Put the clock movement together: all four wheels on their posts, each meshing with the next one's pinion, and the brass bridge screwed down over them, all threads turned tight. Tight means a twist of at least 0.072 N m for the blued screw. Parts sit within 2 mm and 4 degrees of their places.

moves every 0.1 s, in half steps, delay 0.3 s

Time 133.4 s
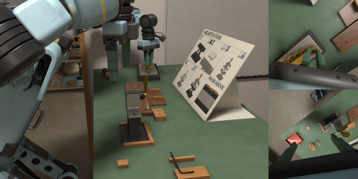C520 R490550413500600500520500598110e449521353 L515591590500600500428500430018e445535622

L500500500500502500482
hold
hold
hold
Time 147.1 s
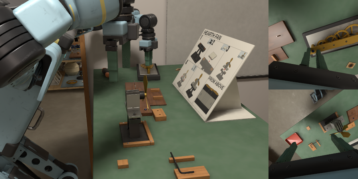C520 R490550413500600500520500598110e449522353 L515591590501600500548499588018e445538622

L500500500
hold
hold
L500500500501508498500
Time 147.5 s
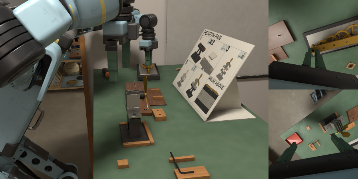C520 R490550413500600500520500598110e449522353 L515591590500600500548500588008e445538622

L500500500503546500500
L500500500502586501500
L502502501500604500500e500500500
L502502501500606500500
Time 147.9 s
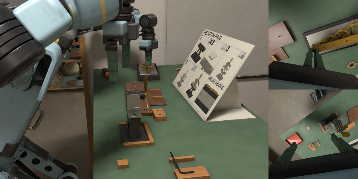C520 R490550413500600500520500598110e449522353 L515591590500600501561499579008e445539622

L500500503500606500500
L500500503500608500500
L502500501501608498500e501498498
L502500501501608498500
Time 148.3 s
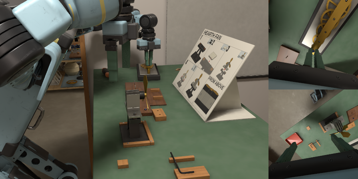C520 R490550413500600500520500598110e449521353 L515591590500600500599500512008e445540622

L502500501501608498500
L502500501500608500500
L502500501500608500500e501502498
L502500501501606498500
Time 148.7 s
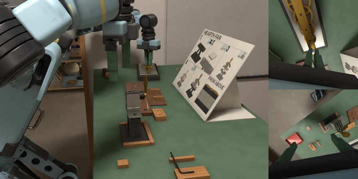C520 R490550413500600500520500598110e449521353 L515591590500600500576500435008e445540622

L502500501501606498500e497500500
L502500501500600500500
L502500501500562500500
L502500501500522500500
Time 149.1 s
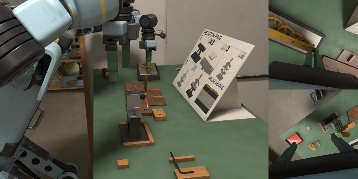C520 R490550413500600500520500598110e449521353 L515591590500600500505500400008e445541622

hold
hold
L502500501501500498512
hold
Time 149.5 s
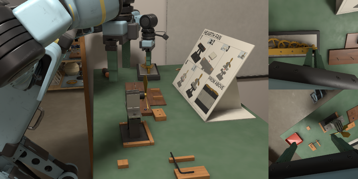C520 R490550413500600500520500598110e449521353 L515591590499600500476500403008e445542622

hold
L498500499500498500500
hold
L500500500
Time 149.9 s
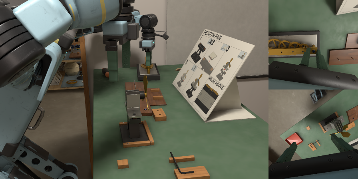C520 R490550413500600500520500598110e449521353 L515591590500600501476501403020e445542622

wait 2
L500484500500500500503
L500466494
L498456472500496500500e508476491
L495456445500488500500e516472485
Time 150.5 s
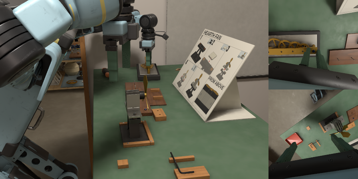C520 R490550413500600500520500598110e449521353 L515591590500600501477501403020e445541622

L492468418500470500500e528478477
L492484403499454502500e538484469
L492494397499446502500e542486465
L490498396500444500500e543484460
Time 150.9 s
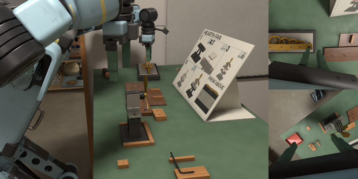C520 R490550413500600500520500598110e449522353 L514583584500600501481501402023e447537620

L490498396500444500500e544484456
L490500396497444500500e543482450
L490502396497444500500
L489500397499444502500
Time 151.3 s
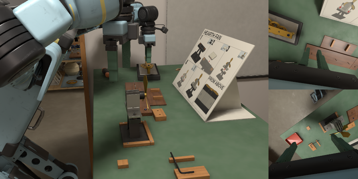C520 R490550413500600500520500598110e449521353 L513581562500600501519501402023e456534613

L490498396500444500500
L490500396500444500500e542480428
L492500397499446502500e536476425
L492500397499446502500
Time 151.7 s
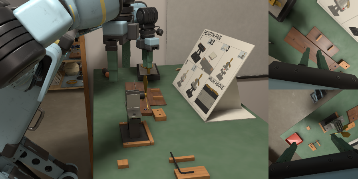C520 R490550413500600500520500598110e449522353 L511580536500600500562500422023e469529597

L490502396499444502500
L490502396498444499500
L491516401500444500500e521492415
L491532407500448500500e517498417
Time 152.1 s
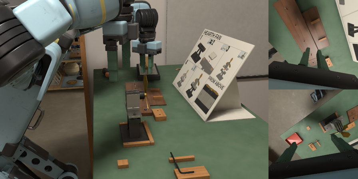C520 R490550413500600500520500598110e449521353 L510581515500600500586501449023e475526584

L494552428500468500500e517520435
L495568451498488499500e514532459
L497568473e511534478
L496560489499500502500e508528488
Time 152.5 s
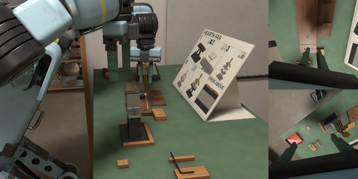C520 R490550413500600500520500598110e449521353 L508586491500600500600500491023e482526562

L500542497e504520498
L500526500
L499514502
hold
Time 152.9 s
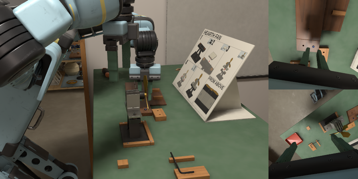C520 R490550413500600500520500598110e449521353 L508598486500600500600500494023e484531558

L500500500
hold
hold
L501504498
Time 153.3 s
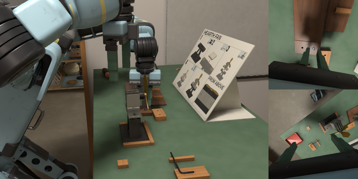C520 R490550413500600500520500598110e449521353 L508602486500600500600500494023e484533558

L503508500
L503512500
L500512500
L498512499
L500510500
L500510500
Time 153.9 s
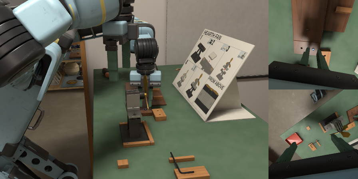C520 R490550413500600500520500598110e449521353 L508604486500600500600500494023e484534558

L500508500
L500506500
L500504500
L500504500
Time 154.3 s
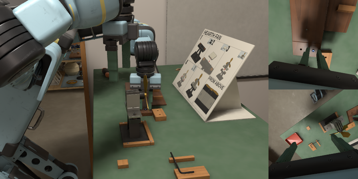C520 R490550413500600500520500598110e449521353 L508606486500600500600500494023e485536558

L500504500
L500500500
hold
hold
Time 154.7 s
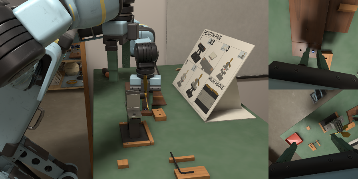C520 R490550413500600500520500598110e449521353 L508607486500600500600500494023e485536558

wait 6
L500500500500500500477
hold
hold
hold
hold
hold
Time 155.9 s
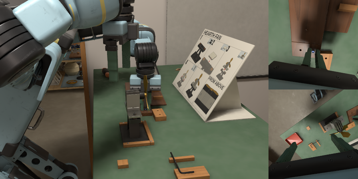C520 R490550413500600500520500598110e449521353 L508607486500600500600500494008e485536558

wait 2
L500482500
L500462500
L502440504
L502424513500498500500
L502420537500490500500e485454535
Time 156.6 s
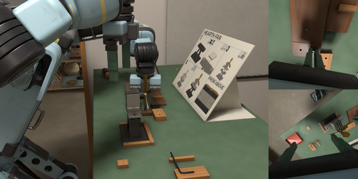C520 R490550413500600500520500598110e449521353 L508604486500600500600500494008e484535558

L503426561500476500500e481454552
L506448582500456500500e477466572
L505472597502440501500e471472581
L506490603502432501500
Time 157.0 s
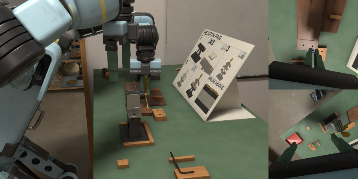C520 R490550413500600500520500598110e449522353 L508588491500600499600500500008e481525566

L507498604502430501500
L506500606502430501500
L506500606502432501500e457494577
L506500606502432501500e454494571
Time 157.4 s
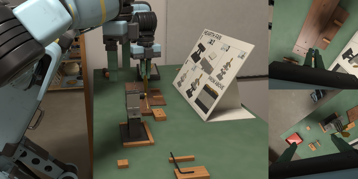C520 R490550413500600500520500598110e449521353 L509583513501600500590500544008e474522584

L507500604500432500500e451498569
L507500604500432500500e450500563
L506500606502432501500e451506559
L506500606502430501500e451506553
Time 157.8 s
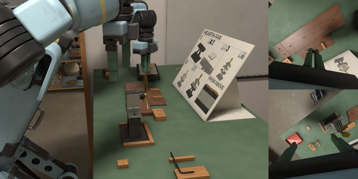C520 R490550413500600500520500598110e449522353 L510583536500600500555500584008e463521601

L507500604500430500500e451504547
L507500604500432500500
L509500606502432501500
L509500606502432501500e461530538
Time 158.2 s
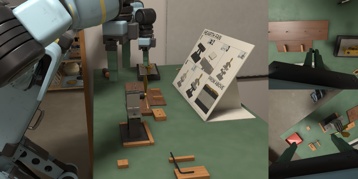C520 R490550413500600500520500598110e449521353 L510583560500600500504500600008e452522612

L507500604501432498500e463526534
L506502606501432498500
L506498606500432500500
L506500606502432501500
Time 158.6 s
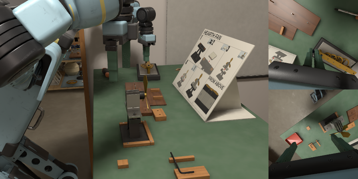C520 R490550413500600500520500598110e449522353 L511582580500600499459501591008e445526619

L507502604502432501500
L507500604500432500500e485504508
L507500604501432498500e490500505
L507500602503434500500e499504502
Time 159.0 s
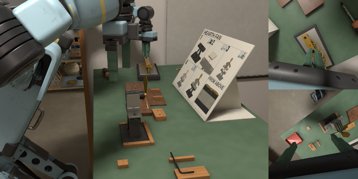C520 R490550413500600500520500598110e449521353 L512583606500600500415500553008e437530625

L505504595503440500500e506506500
L505510579501460498500e510504498
L505512561501482498500
L502516534500494500500
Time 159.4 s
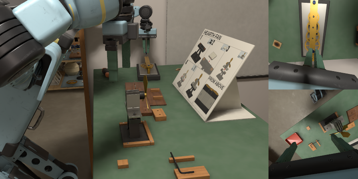C520 R490550413500600500520500598110e449521353 L513583626500600499400500510008e436531625

L501520511
L502514501
hold
hold
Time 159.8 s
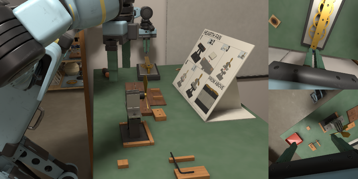C520 R490550413500600500520500598110e449521353 L513586640500600499401500490008e438533625

hold
L500502497
L499504492
L499506492
L499506492
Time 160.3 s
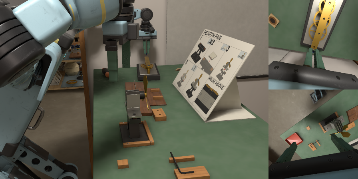C520 R490550413500600500520500598110e449521353 L513587640500600499400500490008e438533625

L500506494
L500506497
L500506500
L500506500
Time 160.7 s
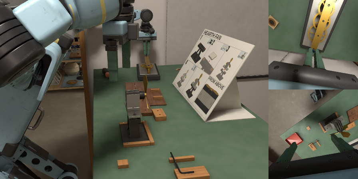C520 R490550413500600500520500598110e449521353 L513588638500600500400500490008e437533625

L500506500
L500506500
L500506500
L500506500
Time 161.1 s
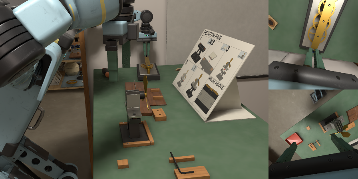C520 R490550413500600500520500598110e449521353 L513590638500600499400500490008e437534625

L500504500
L500504500
hold
L500500500
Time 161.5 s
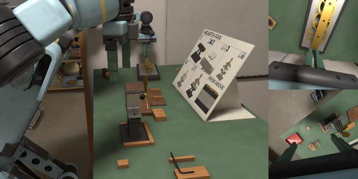C520 R490550413500600500520500598110e449521353 L513591638500600500400500490008e437534625

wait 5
L500500500500542500500
L500500500500586500500
L502500501500600500500
L503500500502602501500e500498497
L503500500501602498500
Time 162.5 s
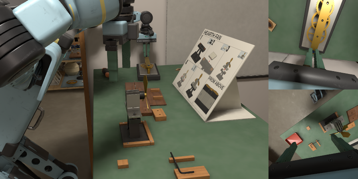C520 R490550413500600500520500598110e449521353 L513591638500600500401500512008e437535626

L503500500501602498500
L503500500500602500500
L503500500500602500500e501498498
L503500500500600500500
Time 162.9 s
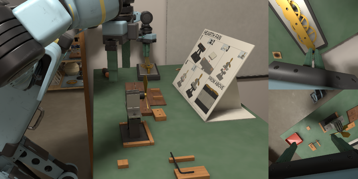C520 R489550413500600500520500598110e449521353 L513591638500600500438500578008e437536626

L504500498501600498500
L504500498501602498500
L503500497500602500500e500502500
L503500497500602500500
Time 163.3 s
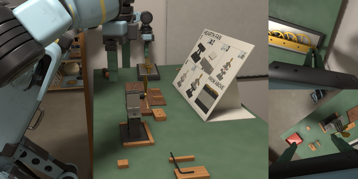C520 R490550413500600500520500598110e449521353 L513591638500600500510500600008e437537626

L503500497500602500500e498496499
L503500497498602499500
L503500497500596500500
L503500497500560500500
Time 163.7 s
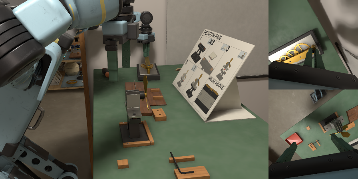C520 R490550413500600500520500598110e449521353 L513591639500600500570500571008e437537626

hold
hold
hold
L501500496498500499510
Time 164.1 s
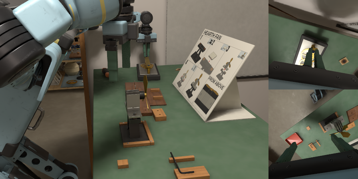C520 R490550413500600500520500598110e449522353 L513591639500600500599500515008e437538626

hold
hold
L500500500
hold
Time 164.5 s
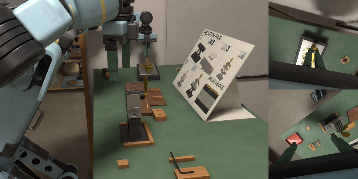C520 R490550413500600500520500598110e449522353 L513591638501600500599499513018e437538626

hold
hold
L500500500500456500500
L500500500500410500500e501492498
L500500500500396500500
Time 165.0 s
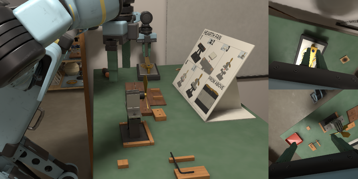C520 R490550413500600500520500598110e449522353 L513591638501600500599499514018e437538626

L500500500500396500500
L500502500500396500500
L502500501498396499500e501492498
L500500500498396499500
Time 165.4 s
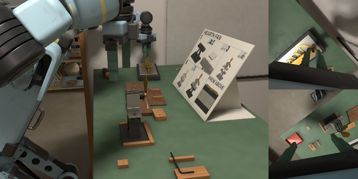C520 R490550413500600500520500598110e449521353 L513591638500600500565500576018e437537626

L500498500500396500500
L499502502499396502500
L500502500498396499500e500496500
L500500500498396499500
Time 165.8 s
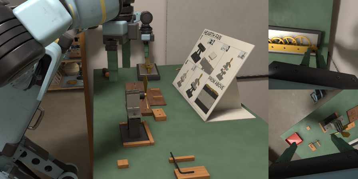C520 R490550413500600500520500598110e449521353 L513591638500600500491500600018e437536626

L500498500500396500500
L499502502500396500500e501492498
L500502500500396500500
L500498500498396499500
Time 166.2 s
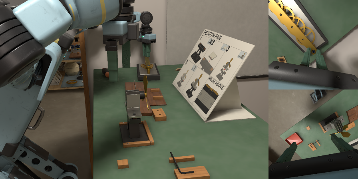C520 R490550413500600500520500598110e449521353 L513591638500600500423500563018e437536626

L500500500498396499500
L500502500500394500500e501496498
L500500500500394500500
L500498500500396500500e500490497
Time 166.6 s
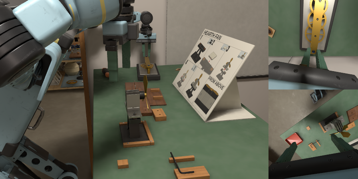C520 R490550413500600500520500598110e449521353 L513591638501600500401501489018e437535626

L499502502500396500500
L500500500498396499500
L500500500498404499500
L500500500500440500500
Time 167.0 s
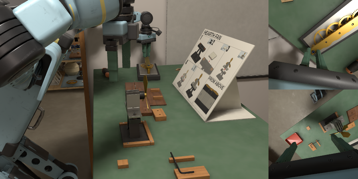C520 R490550413500600500520500598110e449521353 L513591639500600500439500421018e437534625

hold
hold
L500500500500500500500
hold
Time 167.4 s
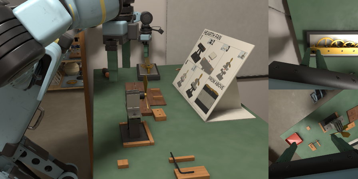C520 R490550413500600500520500598110e449521353 L513591638500600500481500402018e437534625

L500500500500500500482
hold
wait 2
L500500500500508500500e501494498
L500500500500544500500e501494498
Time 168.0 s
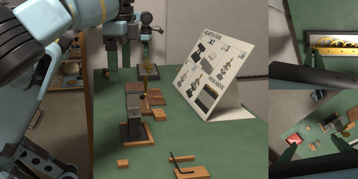C520 R490550413500600500520500598110e449521353 L513591638500600500481500402008e437534625

L500500500500584500500
L500500500500600500500
L500500500500602500500
L500500500500604500500e500502500
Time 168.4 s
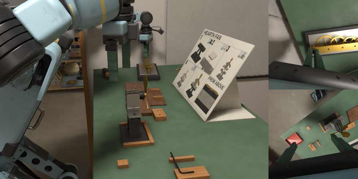C520 R490550413500600500520500598110e449521353 L513591638500600500458500409008e437533625

L500500500500604500500
L500500500501604498500
L500500500501604498500e502498501
L500500500502604501500
